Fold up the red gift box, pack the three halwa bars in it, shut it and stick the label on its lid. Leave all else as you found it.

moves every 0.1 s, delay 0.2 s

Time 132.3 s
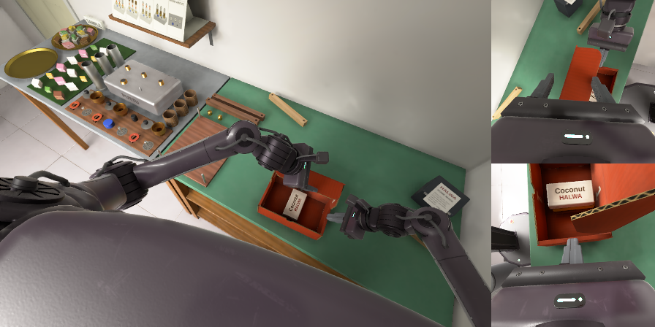C559 R570688308458586530549493587000e600608216 L551646327566574512479533408074e432609301

L508477518498500498500
L510478520498501499500
L511482519498502500500
L508489513
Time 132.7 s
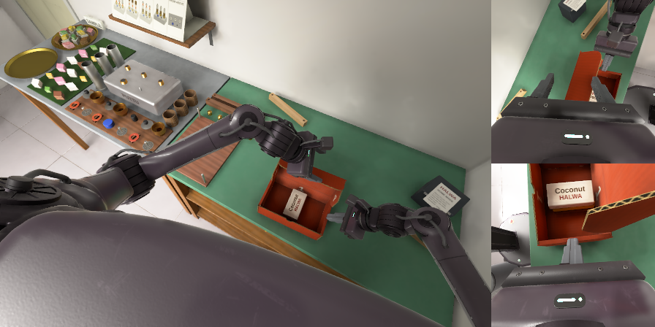C559 R570688308458586530549493587000e600608216 L554637333568573509479531407074e437606306

L504495505
hold
hold
hold
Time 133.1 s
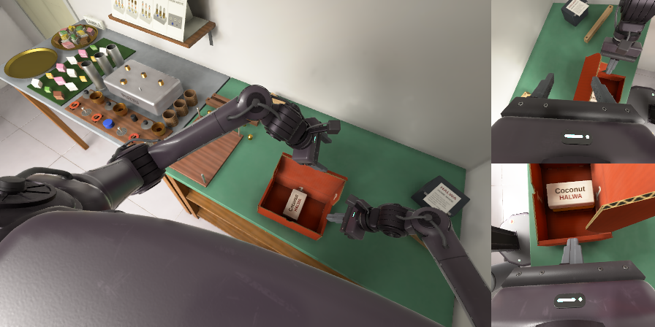C560 R570688308458585530548494587000e599607216 L556634337568573508478530407074e441604309

hold
L500502502
L500506501
L496510493500500501500
L491513484501500502500
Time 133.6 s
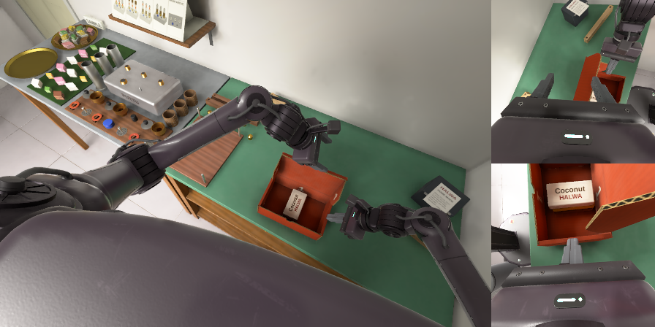C560 R570688308458586530549493587000e599607216 L557635337568573508478530407074e441604309

L490515480501500502500
L490518480502500503500
L491521482502500504500
L493523486501500505500
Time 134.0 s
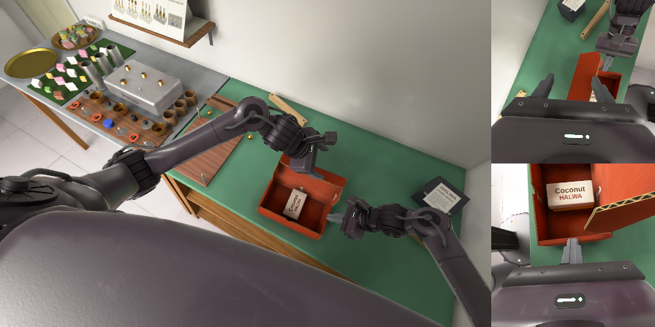C559 R570688308458585530549493587000e600608216 L554640331566575508478530407074e436607305

L496526491500502507500
L499528496499503508477
L500527497497504509500
L500524496495505510500
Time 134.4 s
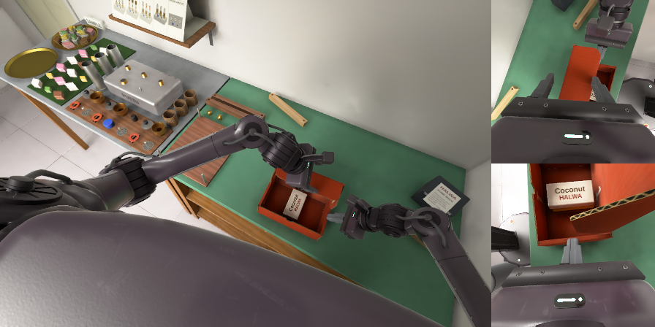C559 R570688308458586530549493587000e600608216 L552650325559580508473529408074e438608304

L499520493494506509500
L498516492494505508500
L498510494
hold
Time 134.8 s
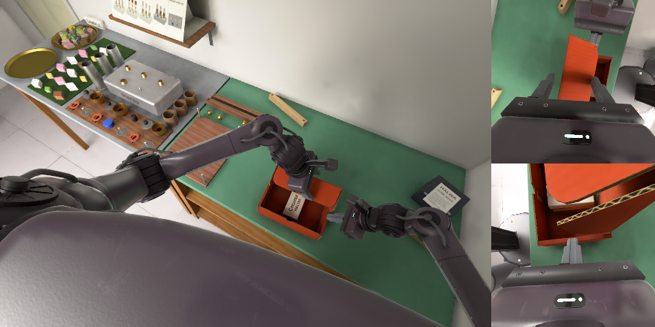C559 R570688308458585530548494587000e599608216 L551660323548588497463517409059e447607306

hold
hold
hold
hold
L498506496499501503504
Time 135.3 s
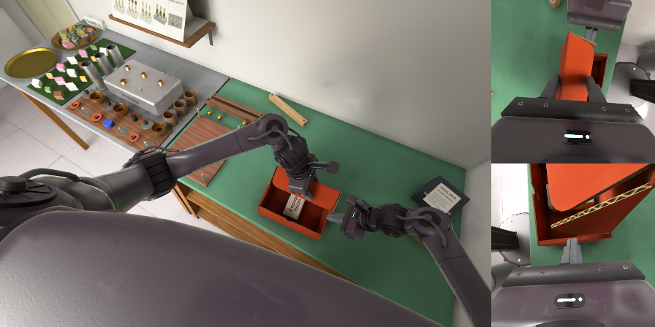C559 R570688308458585530549493587000e599608216 L551661322546589495462515409052e447607306

L496511492498502505508
L495516490498502506500
L495518490498502506513
L496520492500501506500
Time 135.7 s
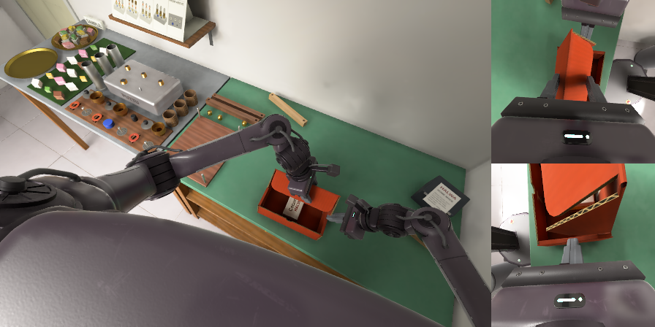C559 R570688308458585530549493587000e599608216 L550665320540591492459511409053e450607306

L497520493502500506504
L497521494503500505500
L497521495503500504503
L498519497503500504500
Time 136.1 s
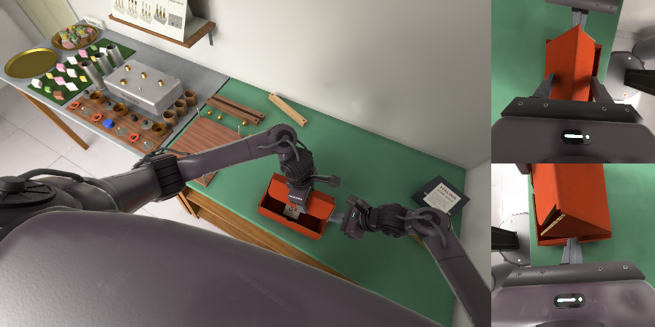C559 R570688308458585530549493587000e599608216 L549673317532594494457509410070e453608305

L499516499503499504500
L499515500503499504500
L499514499503499503500
L499511499503499502500
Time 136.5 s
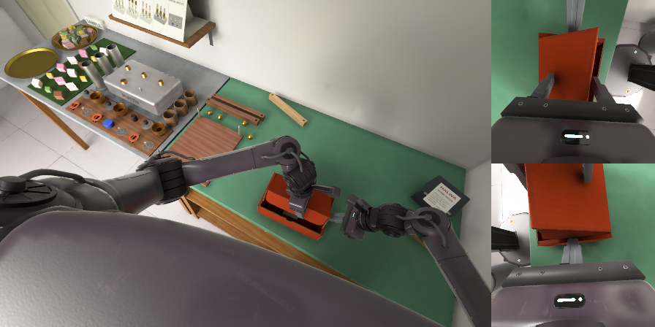C559 R570688308458585530549493587000e600608216 L548679316527596499457511410074e455608304

L498510498502499501500
L498508496500500501500
L497507493498501502508
L497506491497501503500
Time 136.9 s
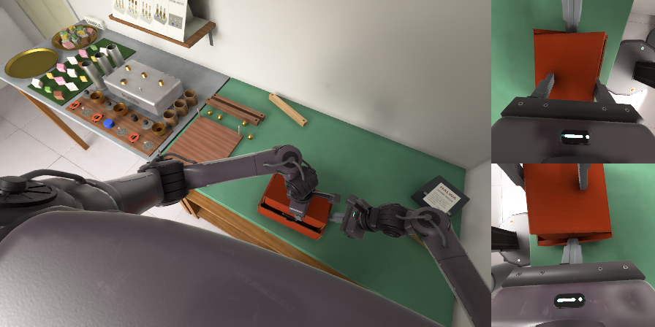C559 R570688309458585530549493587000e600608216 L548682315525597504457514411074e455609304

L495506488496501503517
L495506487497500503500
L495507489498500503512
L497508493499500502500
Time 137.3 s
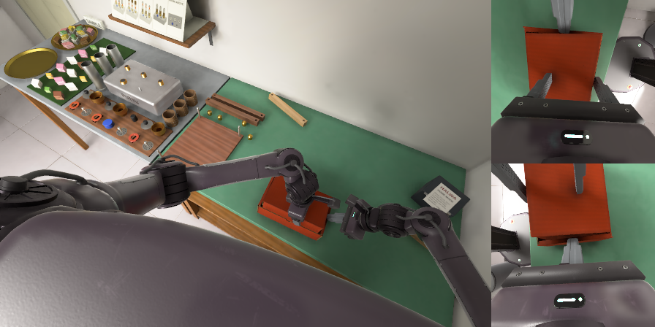C560 R570688308458585530548494587000e599607216 L546684311521598502456511411092e456609302

L498510494501500501500
L498511495501500502500
L498510496500500502500
L498507497
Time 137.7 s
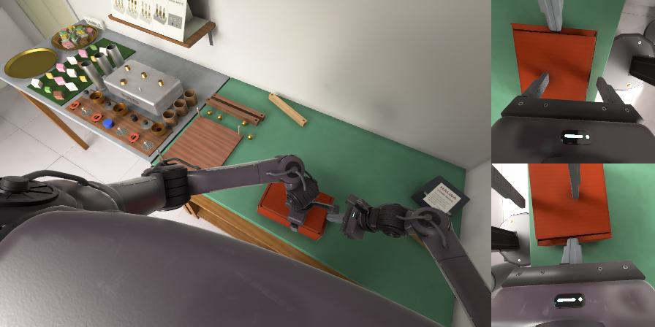C560 R570688308458585530548494587000e599607216 L545688309518598503456511411095e456610301

L498505497
hold
hold
R500502499 L498494498
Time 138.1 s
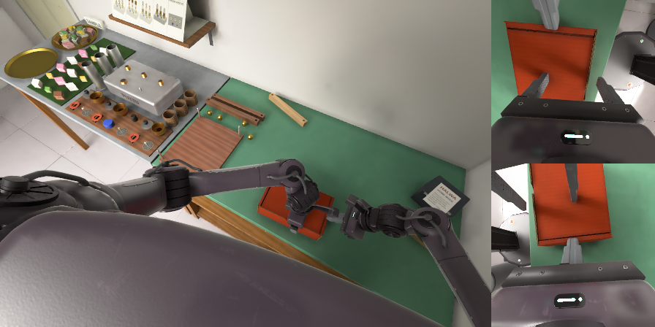C559 R570688308458585530549493587000e599608216 L545689309518598505456512411095e457610301

R501494499 L498484498498500501460
R506483497 L499474502499500499460
R511475494499502499540 L495471506499500498460
R509479493498508500540 L487477518499500496500
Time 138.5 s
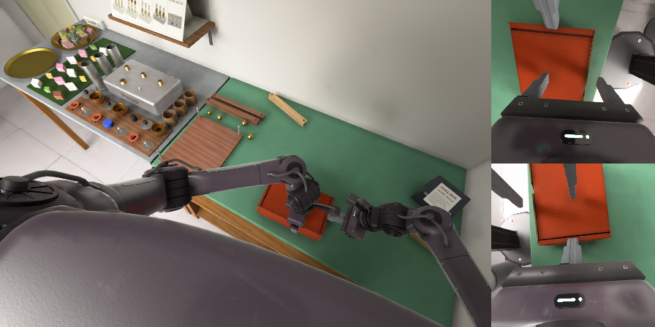C560 R571685307458586529549494587000e600606214 L545683308518598503456511411095e455610300

R505487496497515500540 L480484531499499493460
R501494498496522500540 L475489541499499491460
R500496500495526500540 L472491546499499490460
R501498499494528500529 L472491547499499490460
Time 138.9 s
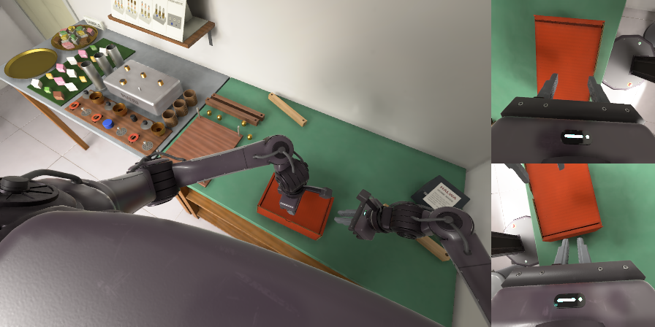C560 R574678306465588533566498575031e601605209 L537675321526596502458513410055e444608304

R501498498494528500500 L475491544499499491460
R501498498495528500500 L481493534499499493460
R501497498495529500500 L486495523499500494500
R501498497494528500500 L492497511500500497500
